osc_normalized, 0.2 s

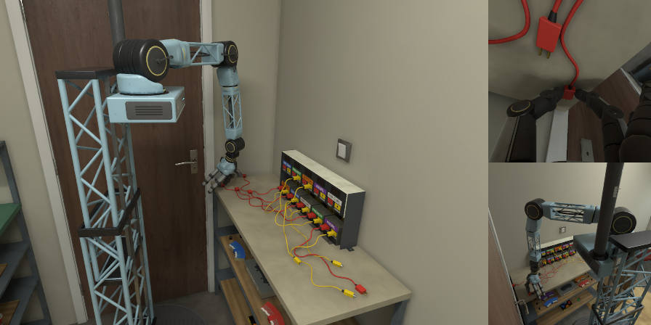R 342 540 25, -24 29 -93, -76 -64 -1, 20, tips 0 -24 176, 30 124 157, 0 19 178, -30 124 157. Base. Camera 285 -1076 737, 11 94 -34, 99 -11 2

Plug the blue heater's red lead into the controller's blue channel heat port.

[0.000, 0.000, 0.000, 0.000, 0.000, 0.000, 0.99, 0.000, 0.123, -0.055, 0.000, -0.038, 0.032, 0.000, -0.175, -0.099, 0.000, -0.038, 0.032, 0.000, 0.000, 0.000]
